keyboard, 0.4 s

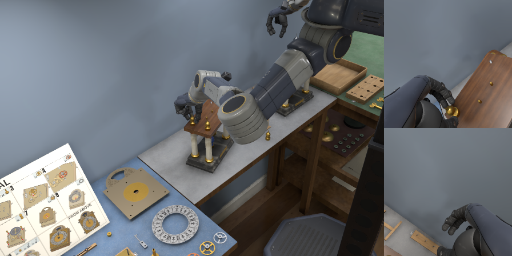R 300 755 1506, 0 100 1, -68 -1 73, 28, tips 15 25 125, 24 68 125, 6 68 125, -10 40 66, -21 39 59. L -53 850 1090, 1 100 -1, 62 -1 -78, 21, tips 15 -29 124, 24 -64 125, 6 -65 125, -10 -41 65, -21 -38 59. Base. Camera 1889, -4 63 77, 100 7 0

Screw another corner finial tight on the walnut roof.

L> a1 w1 q44 ring 0 1 0
